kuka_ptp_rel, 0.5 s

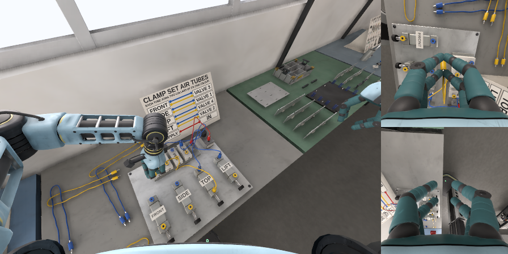R joints 101 75 -95 66 -83 101 -43, 444 -546 354, -8 12 -99, -83 -56 0, 25, tips 19 -20 131, 19 21 131, -19 20 131, -19 -21 131. L joints 80 37 -101 117 -98 92 117, 340 135 200, -15 21 -97, 81 59 0, 0, tips 19 4 133, 19 -7 134, -19 -10 133, -19 4 132. Torso joints 878. Base. Head -1 52. Camera 129 -3 732, 62 -1 -79, -1 -100 0

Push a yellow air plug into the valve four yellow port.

R: PTP_REL {A1 -0.04, A2 0.12, A3 -0.01, A4 0.22, A5 0.01, A6 -0.08, A7 0.09}
R: GRIP(24.6)
L: PTP_REL {A1 -3.74, A2 -0.85, A3 4.60, A4 -8.95, A5 -6.08, A6 -19.19, A7 -16.04}
